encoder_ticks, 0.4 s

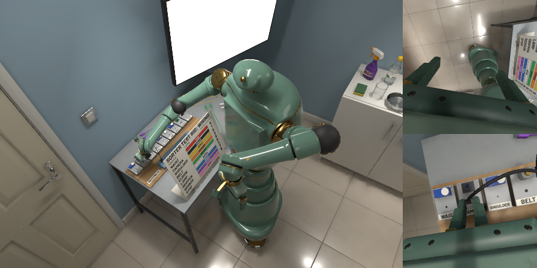R joints 50 34 -59 60 56 -92 123, 553 -415 87, 17 -45 -88, -93 -37 0, 15. L joints -9 145 20 113 164 -84 55, 378 287 500, 0 0 -100, 0 -100 0, 110. Torso joints 416. Base. Camera 673 705 1487, -28 -58 -77, -84 54 -10
2618,2435,1373,2731,2682,1006,3453,15,1943,3693,2273,3338,3914,1097,2673,110,416,0,0,2048

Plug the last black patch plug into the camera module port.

2616,2417,1370,2687,2669,1048,3427,0,1943,3693,2273,3339,3914,1097,2673,110,416,0,0,2048
